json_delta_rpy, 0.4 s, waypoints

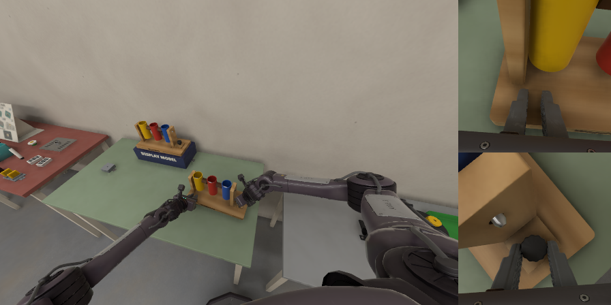R 526 -206 63, 37 13 -92, 33 -94 0, 29. L 638 29 38, 63 -45 -63, -59 -81 0, 14. Base. Camera 135 -25 797, 71 -21 -68, -28 -96 0

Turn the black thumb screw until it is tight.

{"right": {"position": {"x": 1.4, "y": 1.3, "z": 0.8}, "rotation": {"roll": 0.6, "pitch": -0.2, "yaw": -2.0}, "grip": 0.40}, "left": {"position": {"x": -1.8, "y": 1.7, "z": -6.0}, "rotation": {"roll": 0.5, "pitch": 0.7, "yaw": 0.0}}, "base": {"forward": -0.1, "left": -0.1, "turn_left": 0.0}}
